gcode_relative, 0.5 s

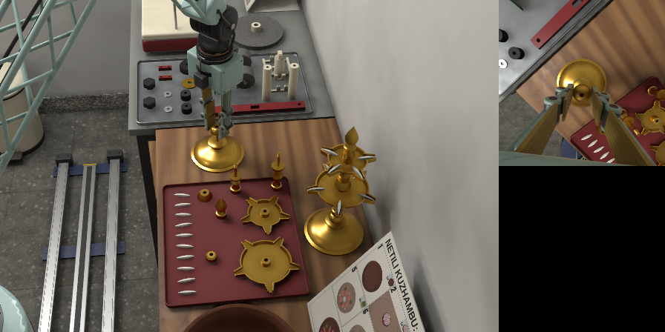R 665 -529 111, 0 0 -100, -74 -67 0, 38. Camera -563 -461 1283, 67 -9 -74, -11 -99 2

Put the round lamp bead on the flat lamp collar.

G91 G1 X-0.6 Y-0.2 Z-26.3 A0.0 B0.0 C0.0 S32.3
